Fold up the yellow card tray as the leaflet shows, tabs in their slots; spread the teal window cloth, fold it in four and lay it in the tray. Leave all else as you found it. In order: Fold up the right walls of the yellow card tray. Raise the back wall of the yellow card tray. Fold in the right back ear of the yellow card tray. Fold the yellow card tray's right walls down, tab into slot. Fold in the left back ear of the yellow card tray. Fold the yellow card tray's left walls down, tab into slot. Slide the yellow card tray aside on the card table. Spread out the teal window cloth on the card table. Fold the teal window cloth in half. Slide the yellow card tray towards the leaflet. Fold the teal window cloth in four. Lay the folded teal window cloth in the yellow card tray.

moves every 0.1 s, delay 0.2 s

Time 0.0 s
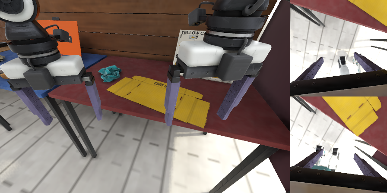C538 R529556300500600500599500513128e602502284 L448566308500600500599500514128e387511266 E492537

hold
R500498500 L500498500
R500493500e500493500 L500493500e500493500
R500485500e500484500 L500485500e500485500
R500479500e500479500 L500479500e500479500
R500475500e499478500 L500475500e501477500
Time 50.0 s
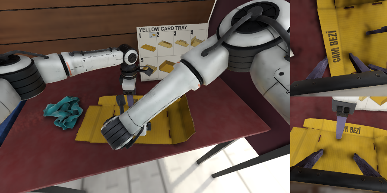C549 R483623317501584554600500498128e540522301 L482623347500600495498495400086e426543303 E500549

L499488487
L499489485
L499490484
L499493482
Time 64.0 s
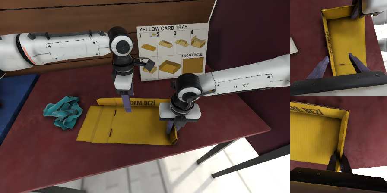C549 R527623307500600500600500496015e595529294 L482604332500600502498502400084e413531299 E500549

R500500500
hold
hold
hold
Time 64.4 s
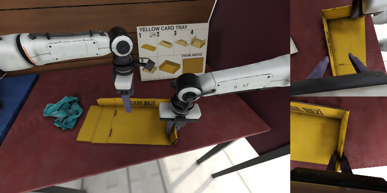C549 R527623307500600500600500496015e596529294 L482604332500600502498502400084e413531299 E500549

hold
L518498499498485497460
L536496499495470493460e520501506
L543495498494466491460e522500506
R500500499 L543494499495465491460
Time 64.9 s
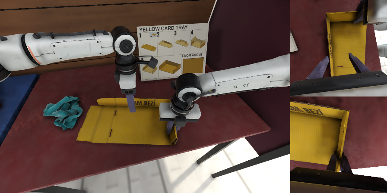C549 R527624307500600500600500496015e596529294 L489603332505600499520498402075e418532301 E500549

L543494499495465491460
L542495499495466492460
L538497500495466493465
L534500500494467495500
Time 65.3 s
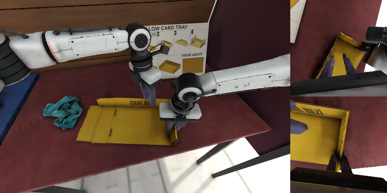C549 R527623307500600500600500496015e596528294 L508600331519598497566485426014e427533303 E500549

L530503499494468497500e520501502
L526504499493469499500e521497501
L523506499493471500500
L521508499494474500500
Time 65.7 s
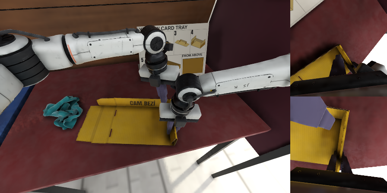C549 R527624307500600500600500496015e596529294 L522602331524597499592477468000e436533303 E500549

L514512499496483500500
L506517500498492499500
L500517500500497499500
L498514500
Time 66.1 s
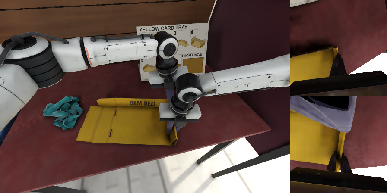C549 R527623307500600500600500496015e596529294 L528607331525597499597475496000e442536303 E500549

R500499501 L498513500
L497513500
R500499501500500500490
hold
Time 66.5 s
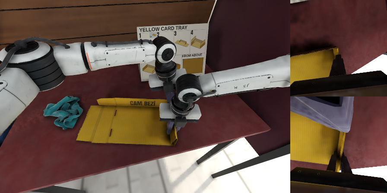C549 R527624307500600500600500496015e596529295 L528607331526596499596474496000e441537304 E500549

hold
L498513500
R499499501500500500505
hold
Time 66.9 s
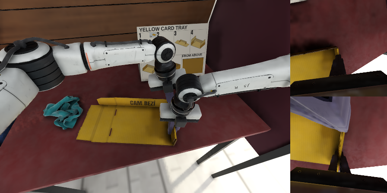C549 R527624307500600500600500496009e596529295 L528607331526596499596474496000e441537304 E500549

hold
R500501501500500500500 L500501501500500500500
hold
hold
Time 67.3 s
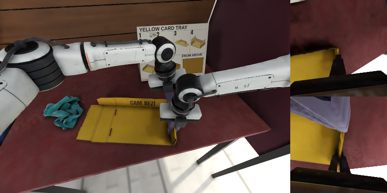C549 R527623307500600501600500495015e596529294 L528607331526596498596474496000e441537304 E500549

hold
hold
hold
L501501500500501501500
L501502499500501502500
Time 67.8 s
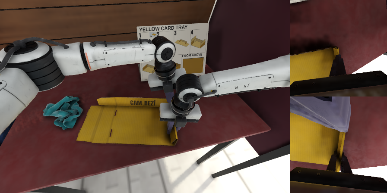C549 R527624307500600501600500495015e596529294 L528607331526596499596474497000e441537304 E500549

L500507499
L499512499
L498513499
hold
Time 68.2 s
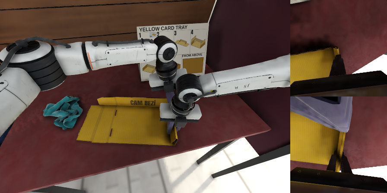C549 R527624307500600501600500495015e596529294 L528607331525597499597475496000e442537304 E500549

R500500500
hold
hold
hold
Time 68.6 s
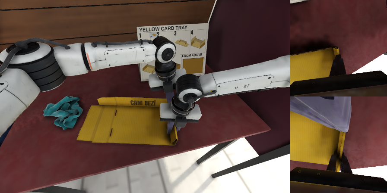C549 R527624307500600501600500495015e596529295 L528607331526597499596474496000e441537304 E500549

R501500501499500500493
R502500501499500500493
R502499501500500500493
R502499501500500500487 L498514499
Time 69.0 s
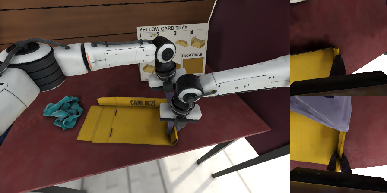C549 R527624307500600500600500496014e596529294 L528607331526596499596474496000e441538304 E500549

L498518499
L498523499
L497524499
hold
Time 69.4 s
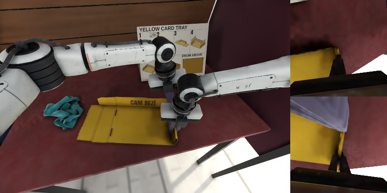C549 R528624307500600500600500496009e597529294 L528608332527596499596473496000e441538304 E500549

hold
hold
hold
R501499501500500500514
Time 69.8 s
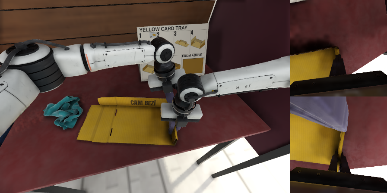C549 R528624307500600500600500496009e597529294 L528608332527596499596473496000e441538304 E500549

hold
hold
L497524499
hold
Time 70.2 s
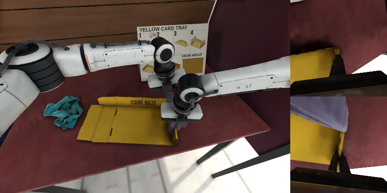C549 R528623307500600500600500496021e597529294 L528608332528596499596472496000e441538304 E500549

hold
hold
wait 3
R501502503
hold
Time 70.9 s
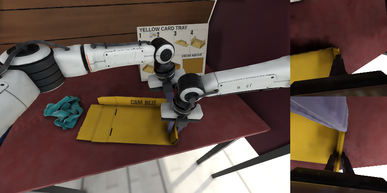C549 R528623307500600500600500496023e597529294 L529608332528596499596472496000e441538304 E500549

hold
hold
R501502502499500500518 L494511500
L491499501
L491487501500501503500
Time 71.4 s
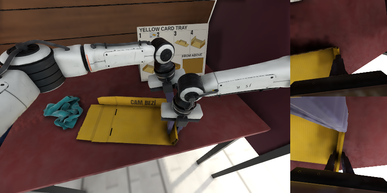C549 R528623308500600500600500496023e597529294 L528608332527596499596473496000e441538304 E500549

L492477501e496484500
L496482500
L498494500
R500501500500500500497
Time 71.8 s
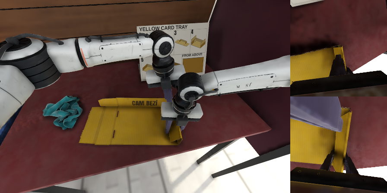C549 R528623307500600500600500496041e597529294 L525601331525597499597475496000e439534304 E500549

hold
R500500500500500500496
hold
hold
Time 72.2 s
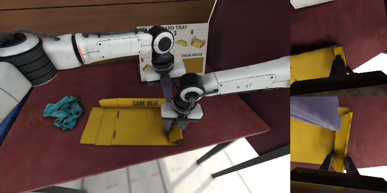C549 R528624307500600500600500496038e597529293 L525601331524597498597476495000e439534304 E500549

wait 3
R499500499500500499503
R499500498
hold
hold
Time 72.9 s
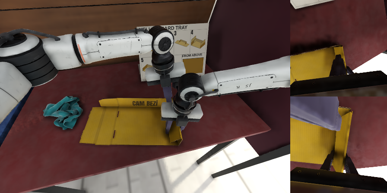C549 R528624307500600500600500496038e597529294 L525601331524597498597476495000e439534303 E500549

R500500500500500500497
hold
hold
R500501500500500500490 L502502500
R500501500500500500490 L503503500
